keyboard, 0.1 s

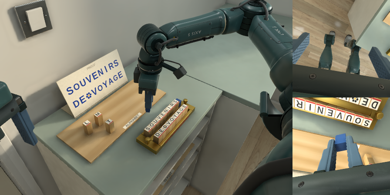R 21 452 498, 0 100 -1, -16 0 -99, 19. L -200 275 158, 0 100 0, 39 0 92, 110. Base. Camera 558, 2 66 75, 100 -3 0

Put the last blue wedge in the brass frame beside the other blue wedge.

R> d23 w11 q11 x4
